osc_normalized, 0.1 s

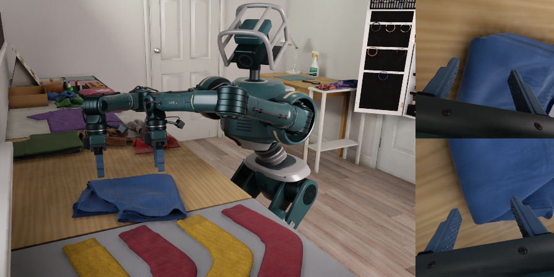R 612 -81 868, 5 15 -99, 34 93 16, 70. L 438 -8 869, 6 19 -98, 36 91 20, 70. Base. Camera 1015 1023 1337, -57 -76 -30, -80 60 1

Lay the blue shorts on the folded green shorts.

[-0.002, 0.001, -0.014, -0.001, -0.014, 0.001, -0.27, 0.006, 0.003, -0.014, 0.000, 0.000, 0.000, -0.27, 0.000, 0.000, 0.000]
